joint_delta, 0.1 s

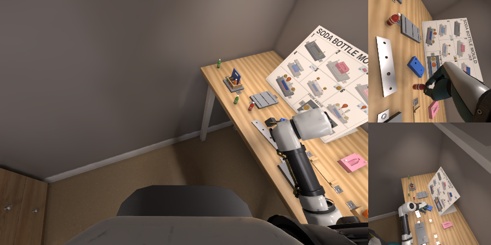R joints -6 33 123 -9 -91 23, 366 -451 90, -13 -44 -89, 92 -39 6, 0, tips 15 34 125, 17 52 126, 7 44 71, -10 41 63, -22 39 57. Torso joints 425. Base. Camera 62 -6 615, 55 1 -83, 1 -100 0

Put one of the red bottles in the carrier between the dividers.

R606379511431441342501t501505499i500500499m500500500r500500500l500500500 B500500500
